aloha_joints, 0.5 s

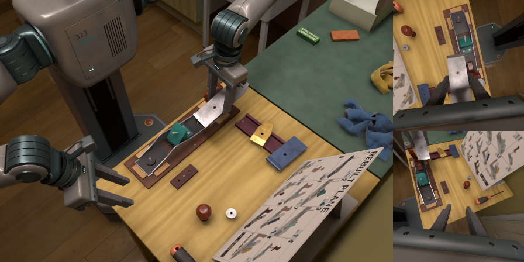R joints 102 67 -85 124 -76 70 -2, 531 -245 194, 25 44 -87, 87 -50 0, 46. L joints 111 38 -98 121 -71 82 -16, 485 129 160, -2 -7 -100, -99 12 1, 58. Torso joints 643. Base. Camera 906 -346 959, -41 37 -83, 70 71 -3
[1.943, 0.659, -1.711, 2.115, -1.245, 1.429, -0.274, 0.45, 1.786, 1.170, -1.492, 2.165, -1.330, 1.224, -0.033, 0.36, 0.643, 0.000, 0.000, 0.000]

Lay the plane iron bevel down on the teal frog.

[2.062, 0.219, -1.750, 2.011, -1.128, 1.575, 0.086, 0.37, 1.786, 1.169, -1.491, 2.164, -1.329, 1.225, -0.033, 0.36, 0.642, 0.000, 0.000, 0.000]
